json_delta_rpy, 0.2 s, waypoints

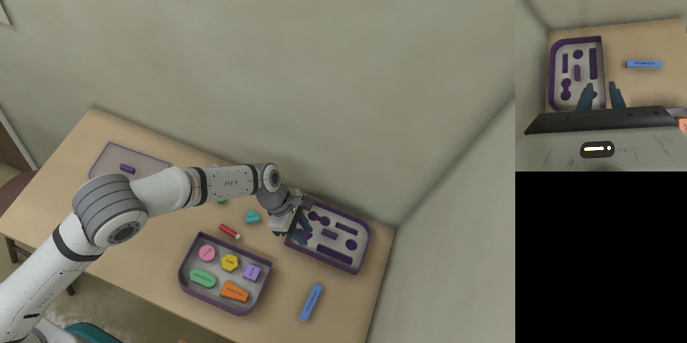R 636 -431 101, 5 -62 -79, -100 -9 1, 29. Base. Camera 138 -457 1140, 49 18 -85, 47 -88 9

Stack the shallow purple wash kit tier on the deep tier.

{"arm": {"position": {"x": 48.3, "y": -22.6, "z": -4.4}, "rotation": {"roll": -1.0, "pitch": -0.5, "yaw": 0.0}}}
